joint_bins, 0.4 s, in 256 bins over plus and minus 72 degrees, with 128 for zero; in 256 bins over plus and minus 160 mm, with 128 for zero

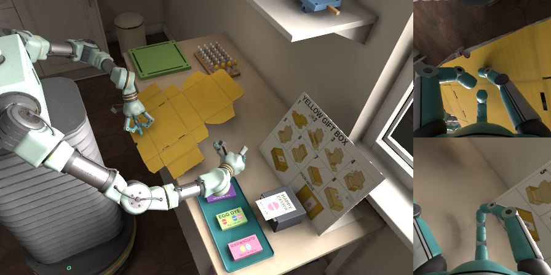R joints 41 33 -31 50 128 -41 15, 726 -297 52, 78 55 -29, 59 -80 8, 67, tips 0 -112 126, 6 0 143, -6 0 143. L joints 52 33 -78 111 87 -80 6, 404 30 -9, 0 -42 -91, -1 91 -42, 10, tips 0 -1 147, 16 -9 108, -16 -10 108. Torso joints 323. Base. Camera 223 -961 1036, 31 60 -74, 90 -44 2

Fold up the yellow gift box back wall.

128 128 128 128 128 128 128 93 128 128 128 128 128 128 128 128 128 128 128 128 128 128 128 128 18 128 129 129 128 128 128 128 128 128 128 128 128 128
